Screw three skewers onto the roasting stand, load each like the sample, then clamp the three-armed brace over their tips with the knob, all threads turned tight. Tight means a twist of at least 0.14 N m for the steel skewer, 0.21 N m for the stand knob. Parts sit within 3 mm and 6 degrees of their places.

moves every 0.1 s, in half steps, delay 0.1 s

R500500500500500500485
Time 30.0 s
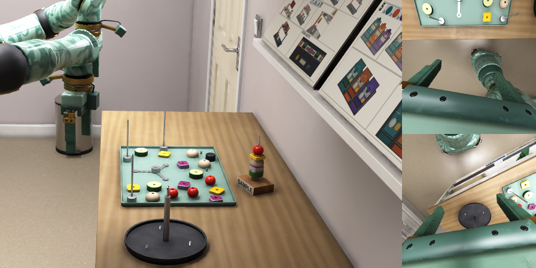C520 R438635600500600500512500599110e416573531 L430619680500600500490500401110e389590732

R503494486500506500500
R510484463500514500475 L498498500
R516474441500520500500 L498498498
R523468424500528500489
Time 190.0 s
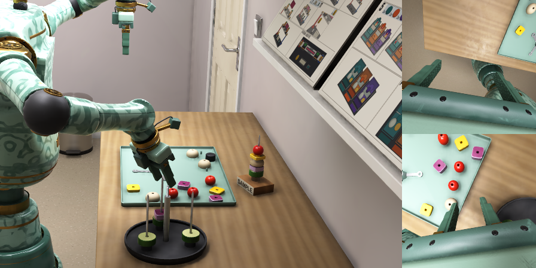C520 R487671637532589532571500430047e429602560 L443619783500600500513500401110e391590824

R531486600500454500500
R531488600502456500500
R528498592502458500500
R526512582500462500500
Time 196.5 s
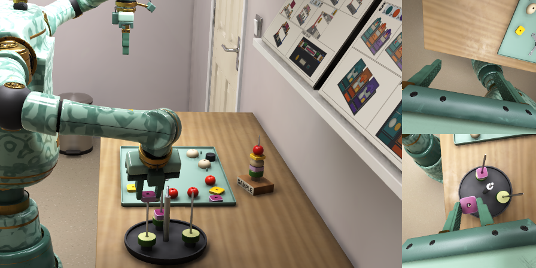C520 R479656580488589544597500526032e414598553 L443619783500600500513500401110e391590824

R500518500
R500538500
R500556500
R500566500498500498500
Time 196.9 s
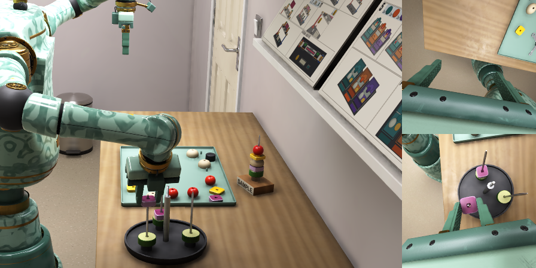C520 R479661580488589544597500526032e415599554 L443619783500600500513500401110e391590824

R500570498e512504503
R500566498500500498500
R502552500
R502536498
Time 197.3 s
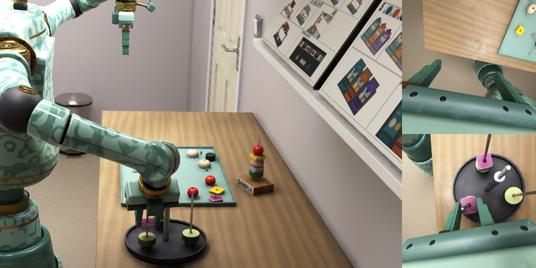C520 R479675580488589544597500526032e418600555 L443619783500600500513500401110e391590824

R500516498
R500504498500500500514
R500504498500500500512
hold
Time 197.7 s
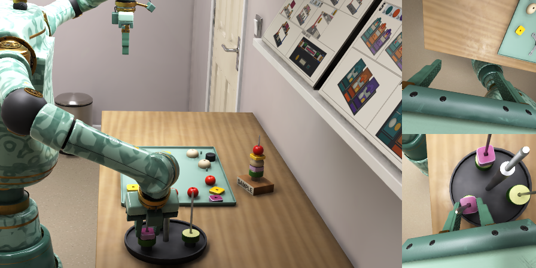C520 R479680580488589544597500526037e419602556 L443619783500600500513500401110e391590824

hold
hold
hold
hold
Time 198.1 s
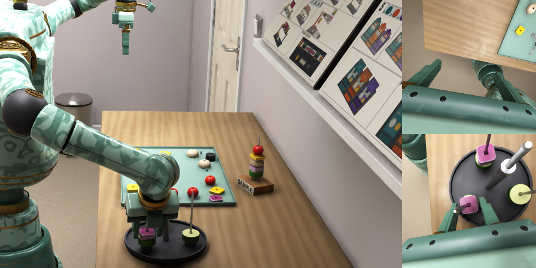C520 R479680580488589544597500526044e420602556 L443619783500600500513500401110e391590824

R500472500
R500444500
R498420500
R498402502
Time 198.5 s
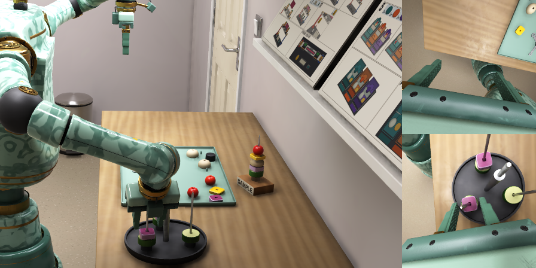C520 R479672580489589544597500526044e417600555 L443619783500600500513500401110e391590824

R503396510
R509404521
R525426548500498502500
R541454573
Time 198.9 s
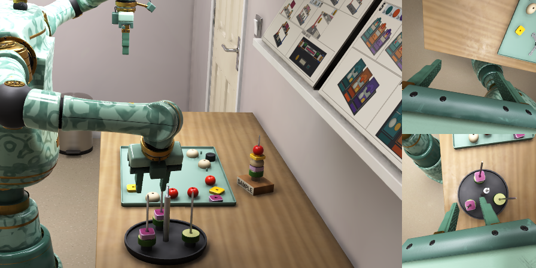C520 R482650585489589543597499526044e417597554 L443619783500600500513500401110e391590824

R550478587500496500500
R550494591500496500500e566484532
R550500593
R552498593502498500503
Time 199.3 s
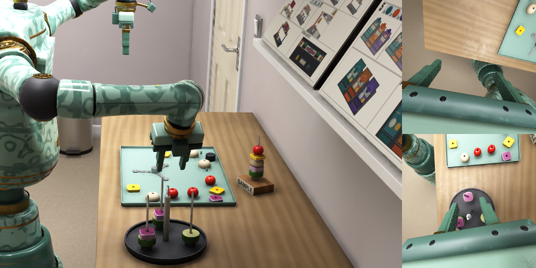C520 R492647602487589543596500528044e427594559 L443619783500600500513500401110e391590824

R552500593
R552500593500498498500
R552500593500498498500
R552500593502498498500
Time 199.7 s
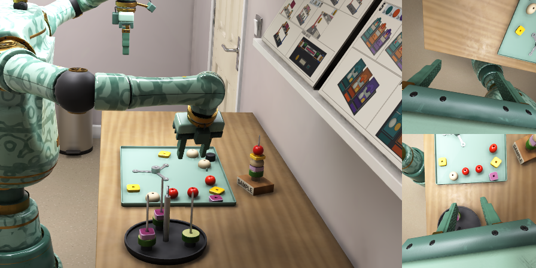C520 R504647623486589542595500530047e443593570 L443619783500600500513500401110e391590824

R550504591502498500500
R550510585
R543530575500498498500
R534552558
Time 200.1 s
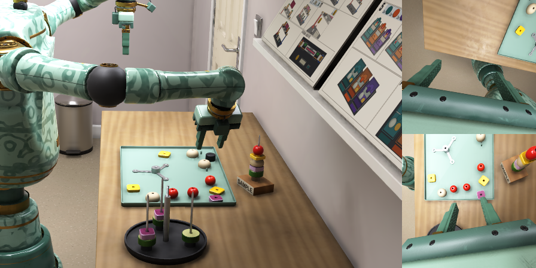C520 R516650644485589542595501532047e458595590 L443619783500600500513500401110e391590824

R523564539
R514570523
R509572511
R504568504
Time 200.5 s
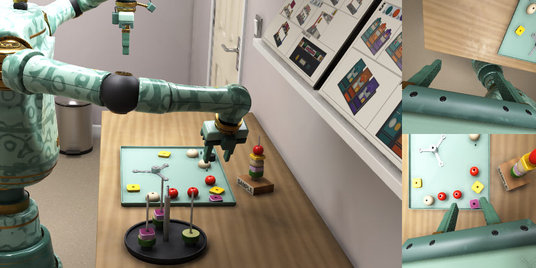C520 R519663650485589542595500532047e462601597 L443619783500600500513500401110e391590824

R500566502
R500562500
R500552500
R500540498
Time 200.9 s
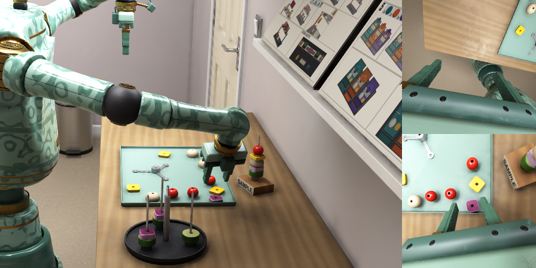C520 R519677650485589543595500532047e463609600 L443619783500600500513500401110e391590824

R500524498
R500506500
hold
hold
R504514496
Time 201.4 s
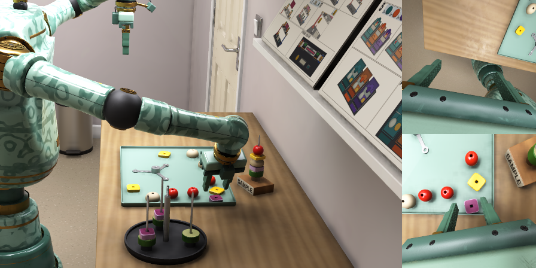C520 R520682650486589543595500532047e463612602 L443619783500600500513500401110e391590824

R508530493
R506536496
R502530500
R500518500500500500500
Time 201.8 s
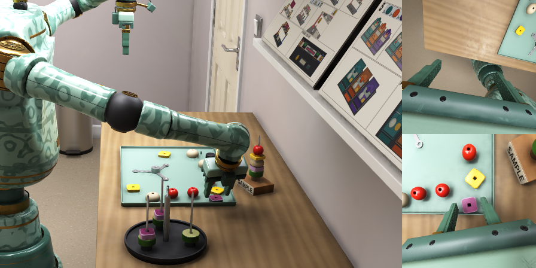C520 R521688649485589543595500532047e463616606 L443619783500600500513500401110e391590824

R500504500502500500500
hold
hold
R498500498500500500478
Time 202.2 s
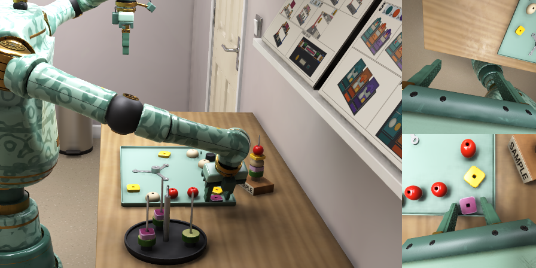C520 R521689649485589543595500532047e463617607 L443619783500600500513500401110e391590824

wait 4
R500498500500500500490
hold
hold
hold
R495476490
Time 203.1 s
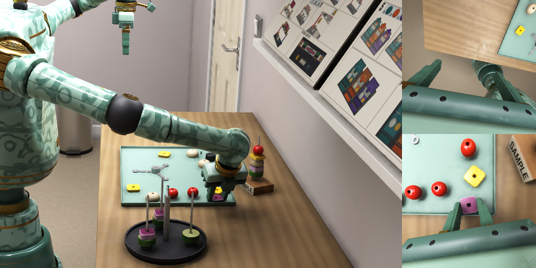C520 R521689649485589543595500532032e463617607 L443619783500600500513500401110e391590824

R492454474
R484444447500502500500
R477442425
R474444416500502502500
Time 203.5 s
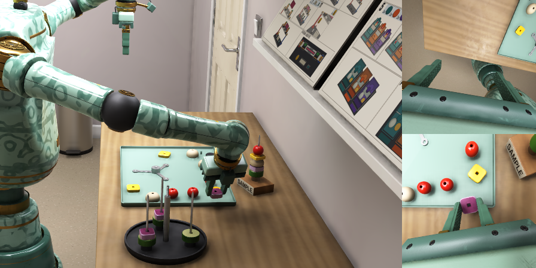C520 R519681643486589543595500531032e461612598 L443619783500600500513500401110e391590824

R474446414500502502500
R474446410500502500500
R474446410500502500500
R474446410500502502500
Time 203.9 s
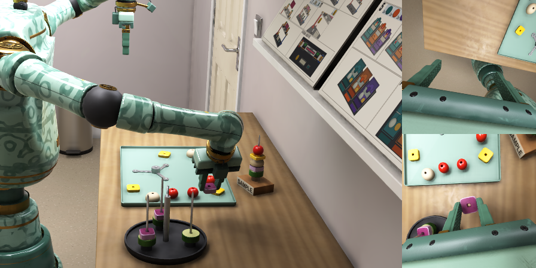C520 R514670624487589543596499529032e453605582 L443619783500600500513500401110e391590824

R474446410500502502500
R474446410500502500500
R474448412498502500500e466468466
R474452416498502502500
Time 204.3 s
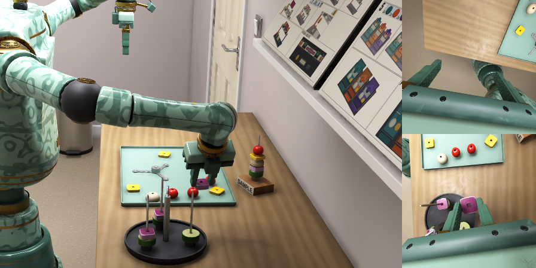C520 R508658604488589544596499527032e444599571 L443619783500600500513500401110e391590824

R477458421500502502500
R484480443500502500500
R490502467
R497506484
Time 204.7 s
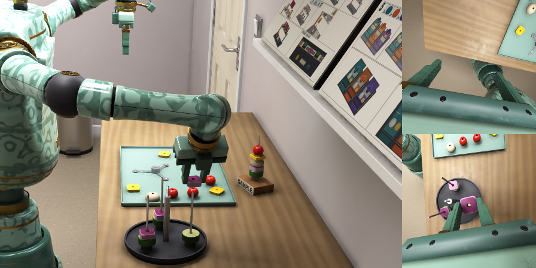C520 R504650588489589544597500526032e438594566 L443619783500600500513500401110e391590824

hold
hold
R498498500
hold
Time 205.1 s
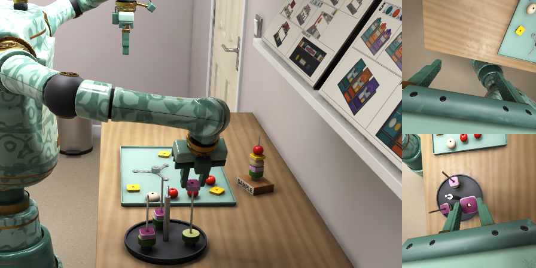C520 R503651586489589543597500526032e438595566 L443619783500600500513500401110e391590824

R500504500
R500508500
R502510500502498500500
R502510500
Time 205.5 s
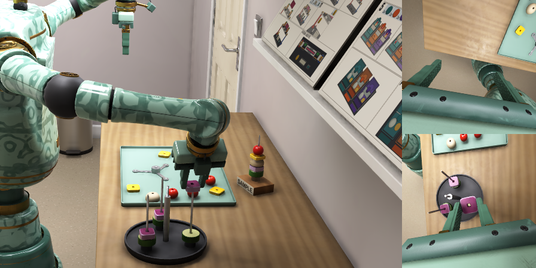C520 R503652586488589544597500526032e438595566 L443619783500600500513500401110e391590824

R500510500
R498510500
R498510500
R500510500
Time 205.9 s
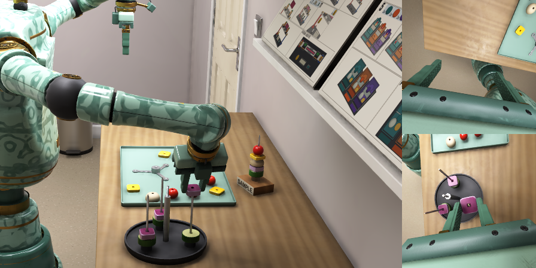C520 R504654586488589544596500526032e439596567 L443619783500600500513500401110e391590824

R498508500
R498504500
hold
hold
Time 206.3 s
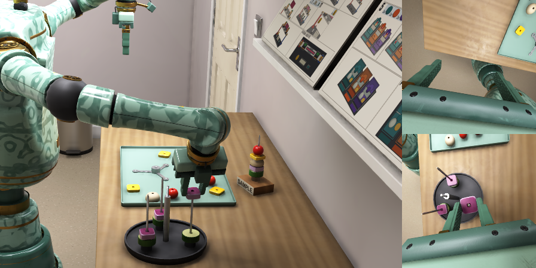C520 R504656586488589544596500526032e439597567 L443619783500600500513500401110e391590824

R498516500
R498538500
R498556500498500502500
R500568498
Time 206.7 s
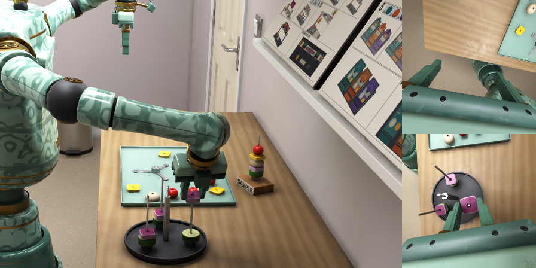C520 R504660586488589545596500526032e439599567 L443619783500600500513500401110e391590824

R500572498
R498568500
R498554500
R498536498
